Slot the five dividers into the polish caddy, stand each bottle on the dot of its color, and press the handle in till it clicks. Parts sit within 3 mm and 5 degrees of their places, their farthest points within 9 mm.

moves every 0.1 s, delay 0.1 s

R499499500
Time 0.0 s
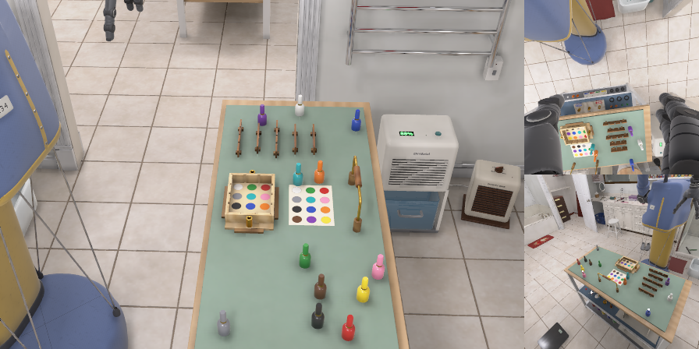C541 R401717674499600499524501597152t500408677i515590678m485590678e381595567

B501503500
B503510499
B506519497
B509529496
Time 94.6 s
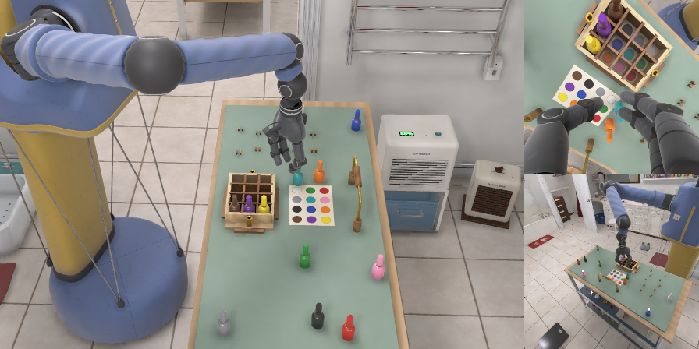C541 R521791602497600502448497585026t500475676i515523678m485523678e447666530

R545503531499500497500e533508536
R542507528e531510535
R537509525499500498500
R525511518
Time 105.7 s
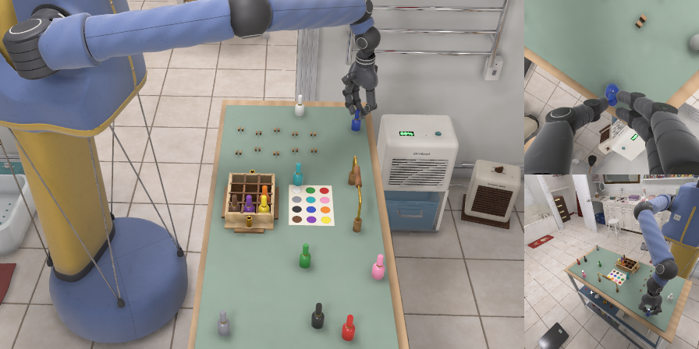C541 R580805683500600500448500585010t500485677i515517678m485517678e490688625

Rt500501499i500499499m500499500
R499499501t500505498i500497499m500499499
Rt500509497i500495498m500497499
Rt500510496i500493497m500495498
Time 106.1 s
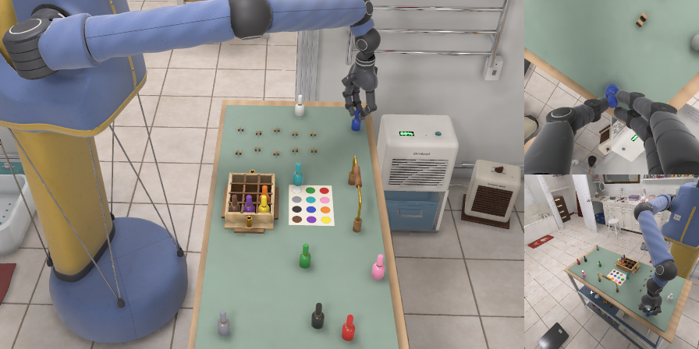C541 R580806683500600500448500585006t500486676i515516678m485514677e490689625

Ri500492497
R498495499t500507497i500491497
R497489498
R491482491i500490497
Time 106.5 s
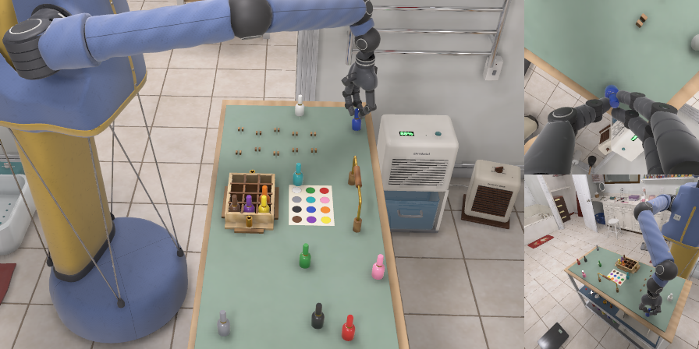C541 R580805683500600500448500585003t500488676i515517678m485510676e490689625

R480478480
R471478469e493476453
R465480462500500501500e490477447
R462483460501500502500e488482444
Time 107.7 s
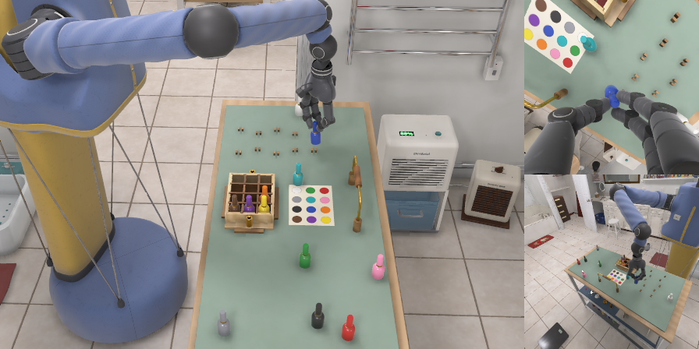C541 R541787640499600501448499585003t500488676i515517679m485510676e472667566

R462489460500500502500
R462489460
R462489460500500502500t500506498i500489496e468494459
R462489460e466493461
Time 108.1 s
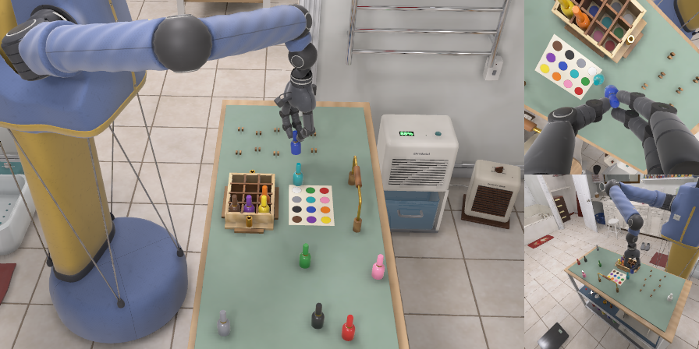C541 R525783622498600502448497585003t500488676i515517679m485510676e459663546

R463489460e464494462
R462490460500500502500e463497463
R462489460e461497464
R463494461e461500465
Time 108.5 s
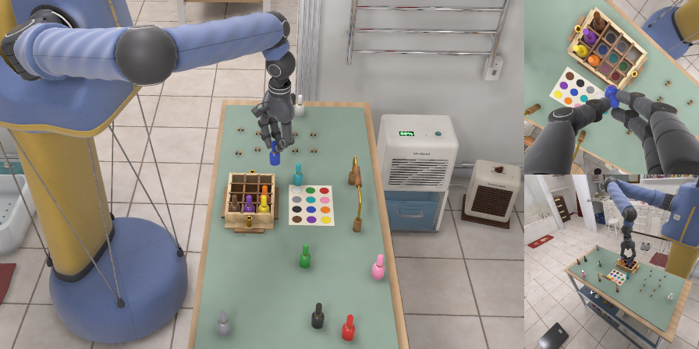C541 R509779605497600502448496585003t500488676i515517679m485510676e443660529

R465501462e463505468
R470515469500500502500e472513473
R478529478e484520479
R487532488
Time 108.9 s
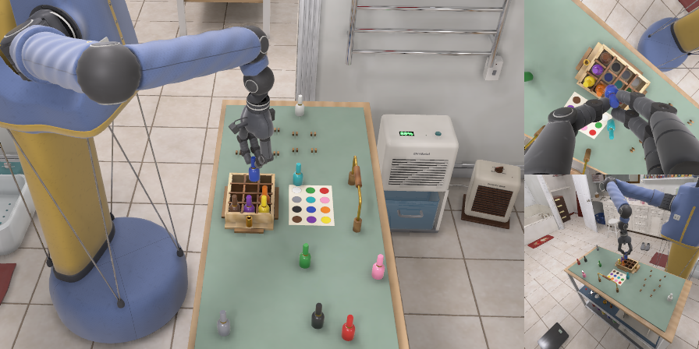C541 R496782590496600503448495585003t500488676i515517679m485510676e428662516

R494526495
R498515500
hold
hold
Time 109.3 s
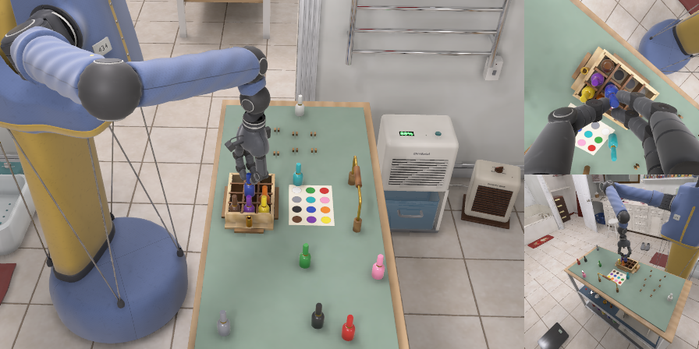C541 R493793588495600503448495585003t500488676i515517679m485510676e427669512

hold
hold
R500499501
hold
R501499502
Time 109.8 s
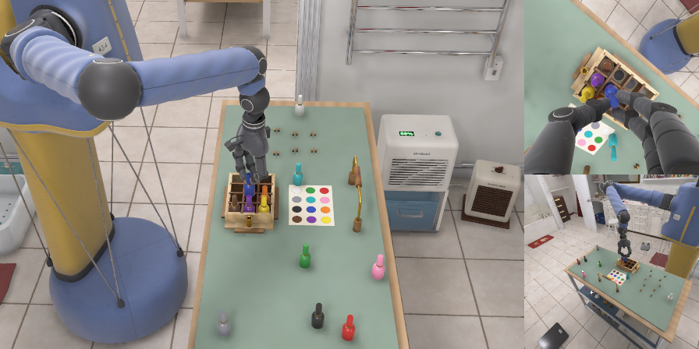C541 R493792588495600503448495585003t500488676i515517679m485510676e427669512

hold
hold
R499498502
hold
R499499501t500505498i500488495
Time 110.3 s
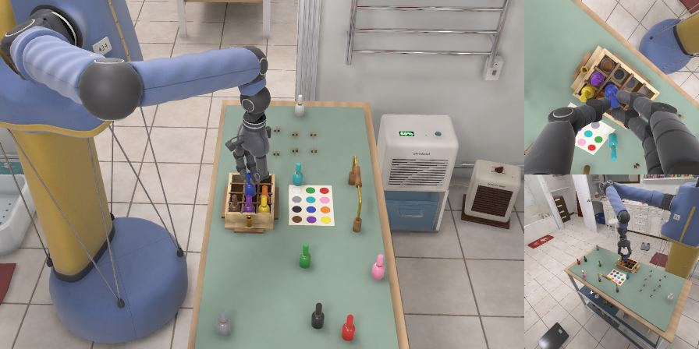C541 R494792588495600503448495585003t500488676i515517679m485510676e428669513

R500504500501500500500
R500508499502500501500
R500513500502500501500
R500515501
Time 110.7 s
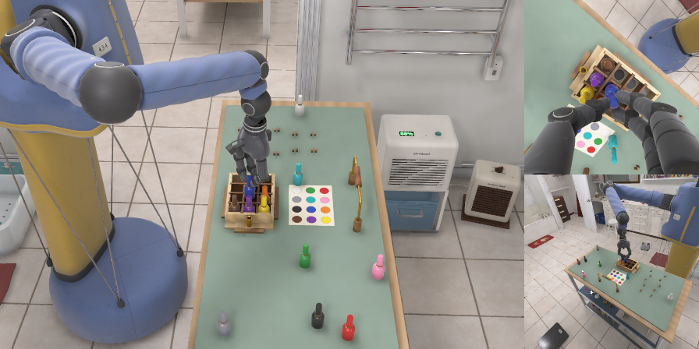C541 R494795588494600505448493585003t500487676i515516678m485510676e428670512

R500515501e502511497
R499514501e502509498
R499512501e502507499
R499508501
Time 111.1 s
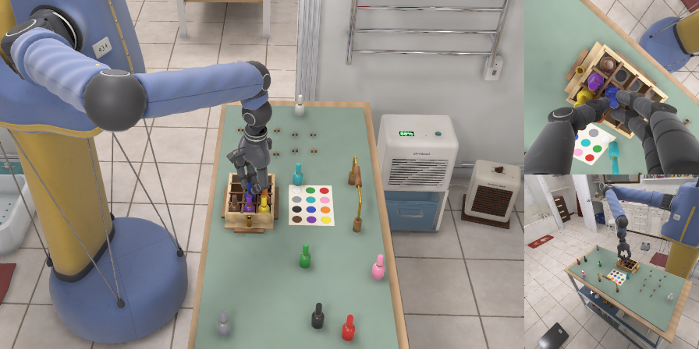C541 R494802587494600505448492585003t500487676i515516678m485510676e429674511

R499503501
hold
hold
hold
hold
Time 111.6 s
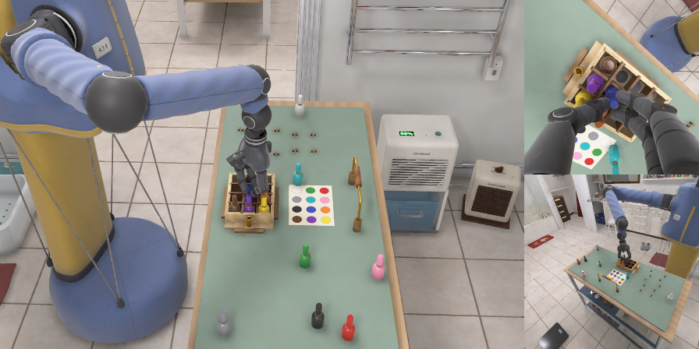C541 R494804587494600505448493585003t500487676i515516678m485510676e430675512

hold
hold
R499498502
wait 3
R499499501t500503499i500494498
R499500501t500501500i500499500
R499499501t500499500i500502500m500502500
R500497501t500497500i500503500m500503500
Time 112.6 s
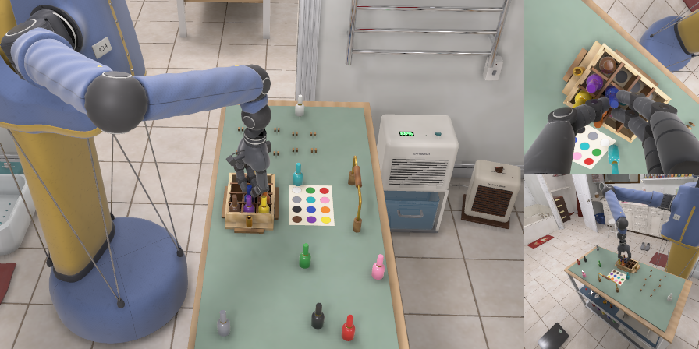C541 R494804588494600505448493585005t500487677i515518679m485510676e430675512

R500492501t500496499i500503499m500505500
R500485499t500490500i500507500m500509501
R503477491t500491500i500506500m500509502
R508474480i500502500m500507502
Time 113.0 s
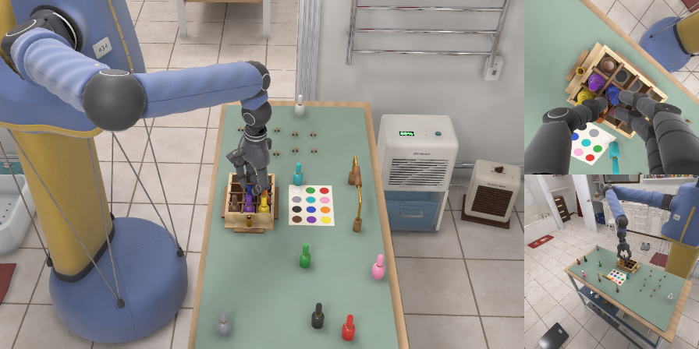C541 R494799586494600505448493585021t500478676i515524678m485519677e427673511

R514478466499500499500m500504501e483490492
R518484457t500499500e483494491
R520489452499500499500m500502500e485497492
R521493451e489500494
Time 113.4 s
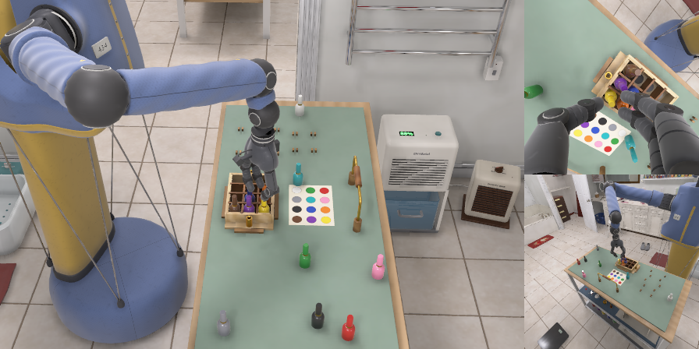C541 R500792571495600505448493585025t500475676i515524678m485522678e422670508

R520495451498500499500
R519497452
R520498451498500499500
R520499451498500498500e499503498
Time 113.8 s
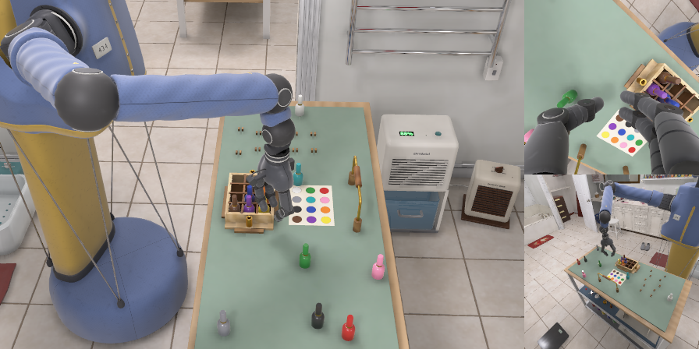C541 R509791550496600504448494585026t500475676i515524678m485524678e418670506

R520499451498500498500e501502500
R520498452e504503501
R520499452498500499500e507505502
R520499452497500498500e509505503
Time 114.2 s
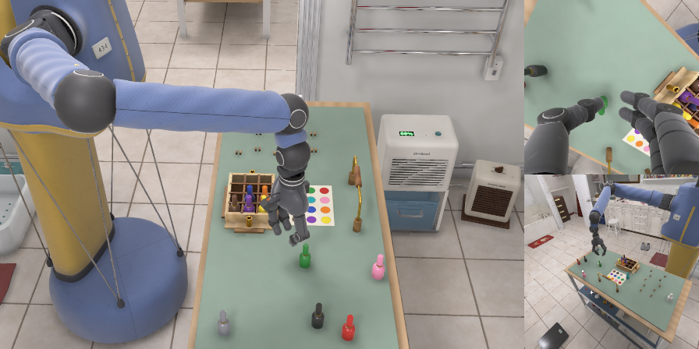C541 R518791529497600504448495585026t500475676i515524678m485524678e418671506

R520500451e512506505
R520499451
R520500451498500499500
R520503452
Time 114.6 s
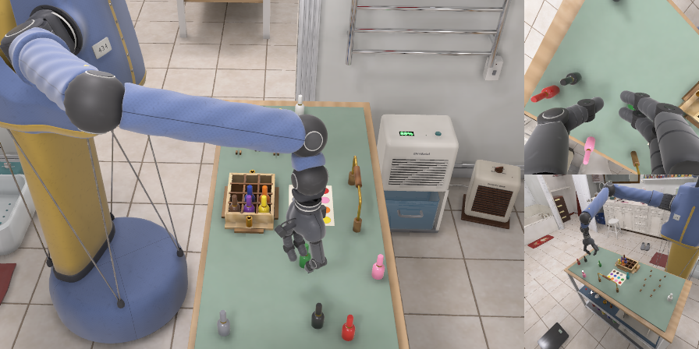C541 R526791508498600502448497585026t500475676i515524678m485524678e422672507

R519506455498500498500
R516509460
R511510473
R506510486
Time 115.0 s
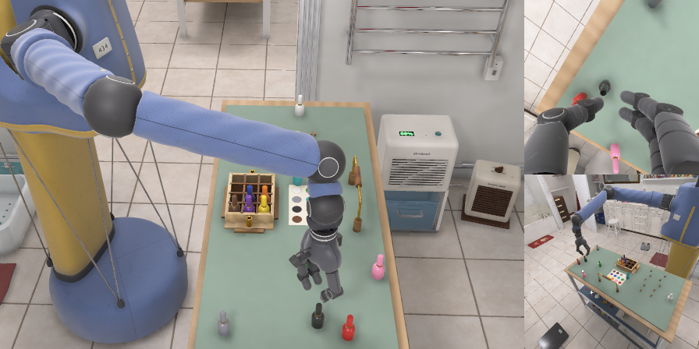C541 R534795489500600501448498585026t500475676i515523678m485524678e429677510

R502506496
hold
hold
hold
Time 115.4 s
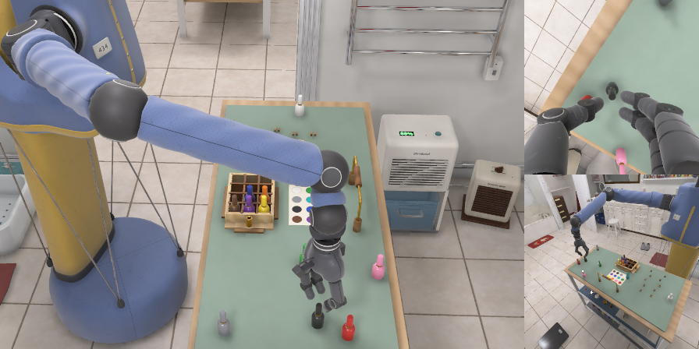C541 R535797487500600501448500585026t500475676i515523678m485524678e431679511

R500502502499500500500t500504500i500495500m500497500
R500506502m500496500
R501513502t500504500i500495500e507519500
R501516502t500504500i500495500m500496500e507523499
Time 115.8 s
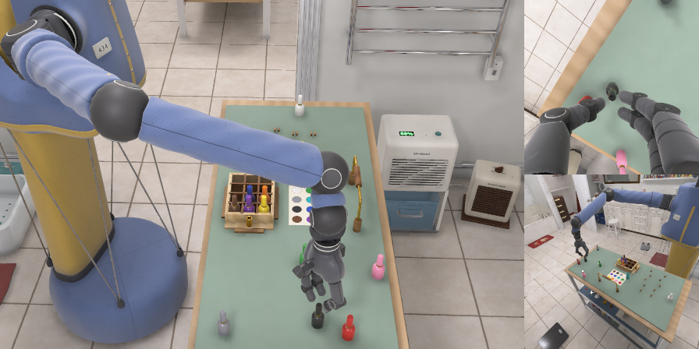C541 R535799487500600500447500585019t500479676i515520678m485521678e431680511

R499515502t500504500i500495500m500496500
R499509502t500504501i500495500m500496501
R499503502t500504500m500496500
Rt500501500i500499500m500495500
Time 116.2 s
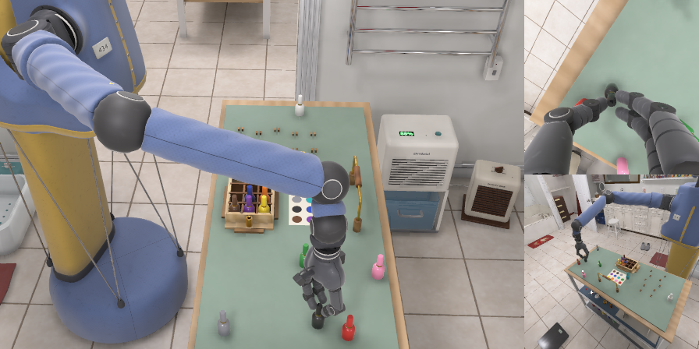C541 R536805487500600500447500585010t500483677i515515679m485517678e432686510

Rt500503498i500497498m500499499
Rt500506497i500494497m500498498
R499497501t500509496i500492497m500496498
R498492502
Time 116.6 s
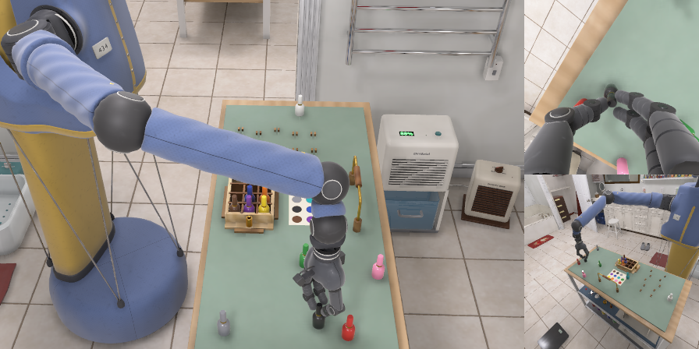C541 R536805487500600500447500585006t500485676i515514678m485513676e432686510

R497485506
R491479518t500506498i500491497
R484477531
R479477541
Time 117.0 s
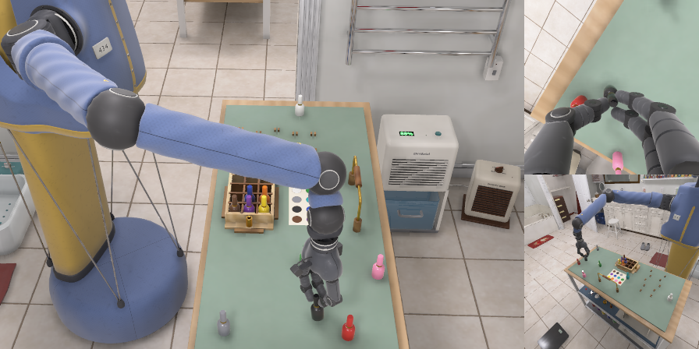C541 R532799494500600500448501585004t500486676i515515678m485510676e427681508

R476480546501500501500e483487493
R475484549
R475486550
R475487550501500502500
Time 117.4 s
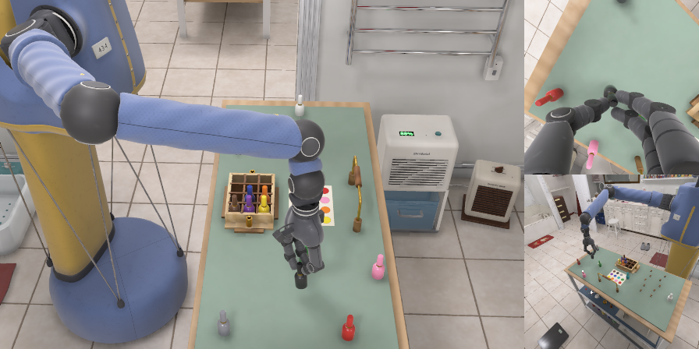C541 R524793510500600500448500585004t500486676i515515678m485510676e419676505

R475487549
R475488550502500502500e493495498
R475488550i500490496e493495498
R475488550e495495499
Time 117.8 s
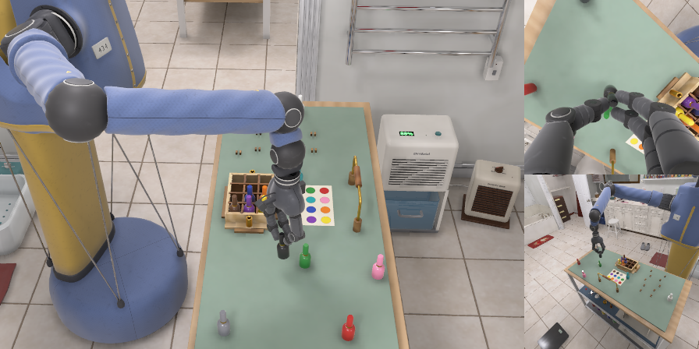C541 R513788530499600500448499585004t500486676i515515678m485510676e414673503

R475488550e497493501
R474489551502500502500e499482506
R474488551e501480508
R475487550e502487506
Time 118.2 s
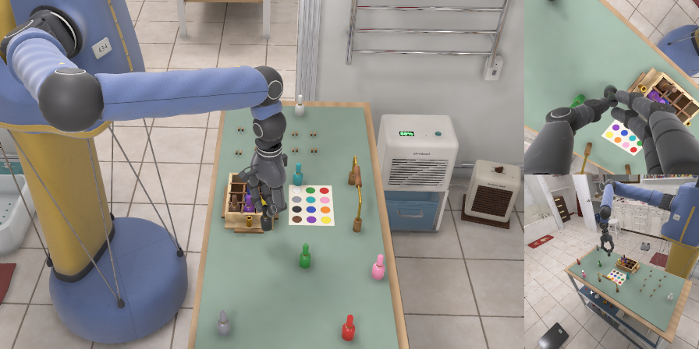C541 R503784550498600501448498585004t500486676i515515678m485510676e412668503

R475488550502500502500e503493504
R475489550e506495505
R475491550e507496505
R475498549e510499506
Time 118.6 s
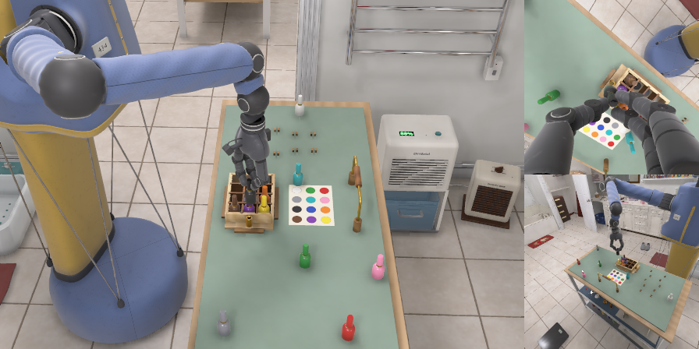C541 R491779573497600502448497585004t500486676i515515678m485510676e413662507

R477507545e513503506
R483521535502500502500e516512504
R489531523e516519501
R494531512e512520499
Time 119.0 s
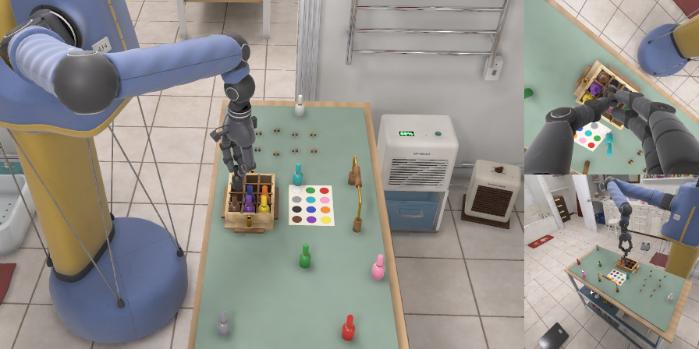C541 R484785587495600502448496585004t500486676i515515678m485510676e418663509

R497521505
R499509503
hold
hold
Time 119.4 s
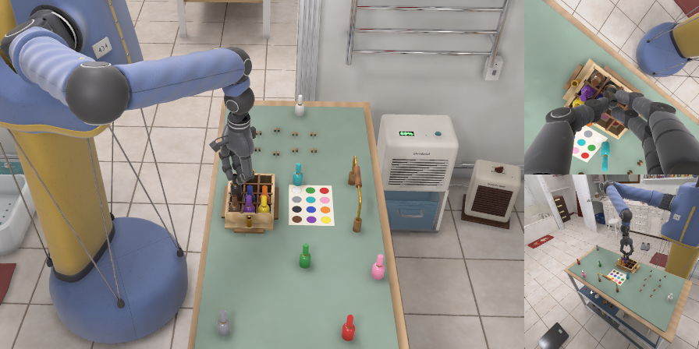C541 R484793588495600503448495585004t500486676i515515678m485510676e422668509

R499498501
R499499501
R499503501501500501500
R500507501501500502500
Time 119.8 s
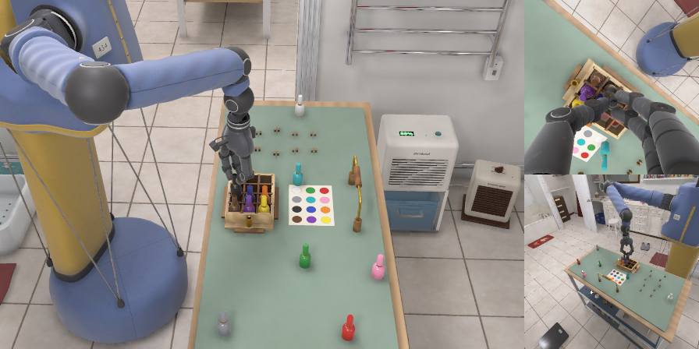C541 R483793588494600504448494585004t500486676i515515678m485510676e422669509

R500512500
R500514501
R499515501
R499514501
